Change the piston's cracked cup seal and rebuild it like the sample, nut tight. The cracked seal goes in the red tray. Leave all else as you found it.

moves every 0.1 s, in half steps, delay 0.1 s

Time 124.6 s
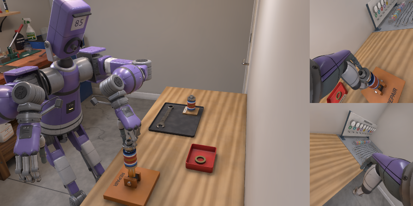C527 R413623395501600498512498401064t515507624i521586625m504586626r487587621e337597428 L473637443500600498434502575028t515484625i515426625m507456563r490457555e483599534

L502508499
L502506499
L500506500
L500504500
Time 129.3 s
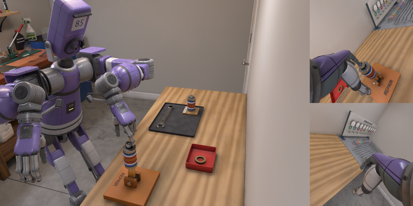C527 R413623395501600498512498401064t515507624i521586625m504586626r487587621e337597428 L468637451501600499433502574056t515500625i514401624m507456574r490460566e485598538

L479500492i502503500
L481500500i501504501
L483500511i500506501
L485500521i499508501
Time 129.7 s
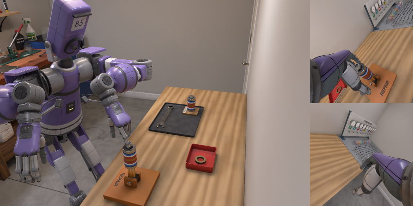C527 R413623395501600499512498401064t515507624i521586625m504586626r487587621e337597428 L463637449501600498433502574057t515500625i517401624m507456574r490460566e484598535

L494500525i498508501
L505500527i498509502e512496519
L515500524i498506501e513496520
Re499494498 L524500516i497502500e510494520
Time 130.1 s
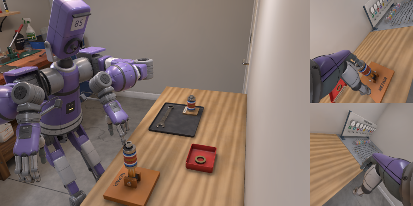C527 R413623395501600499512498401064t515507624i521586625m504586626r487587621e337597428 L462637454501600498434502575052t515500625i518410626m507456574r490460566e485598537

L528500503i497499499e506496513
L528500492i497496499e503500505
L522504486i498494499
L512502481i499491499
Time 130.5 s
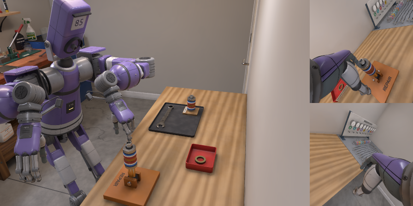C527 R413623395501600498512498401064t515507624i521586625m504586626r487587621e337597428 L467637455501600498433502574049t515500625i514415626m507456574r490460566e487598540

L502498477i501491499
L492500476i502492500
L483500480i503495500
L479500485
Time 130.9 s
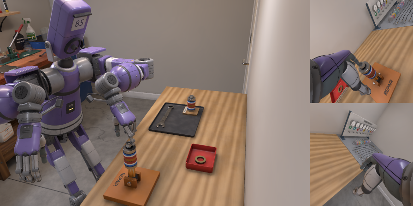C527 R413623395501600498512498401064t515507624i521586625m504586626r487587621e337597428 L468638451501600499433502574056t515500625i513403625m507456574r490460566e485598538

L477500493i503502501
L477500501i502505501
L479498508i502507502
L482500521i501509502
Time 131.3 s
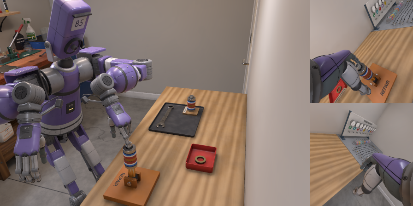C527 R413623395501600499512498401064t515507624i521586625m504586626r487587621e337597428 L464638449501600498433502574057t515500625i516399624m507456574r490460566e484598535

L491500527i500510502
L501500528i499511501
L513500525i496508500
L524500516
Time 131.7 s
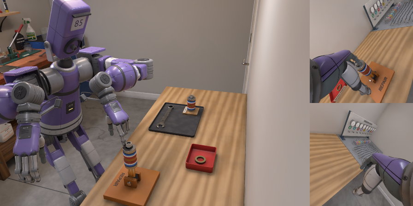C527 R413623395501600499512498401064t515507624i521586625m504586626r487587621e337597428 L462638454501600498434502575052t515500625i519411626m507456574r490460566e485598537

L520500506i497499500
Li498497500
L502502499i499495500
Li499493499
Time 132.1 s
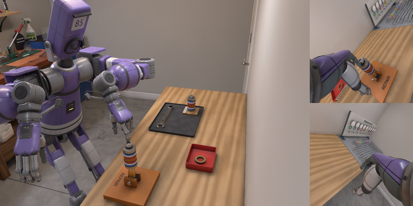C527 R413623395501600499512498401064t515507624i521586625m504586626r487587621e337597428 L465638456501600498433502574051t515500625i515413626m507456574r490460566e487599540

Li500493499
L507500496i500492499
L517500489i500491499
L520500483i500490498
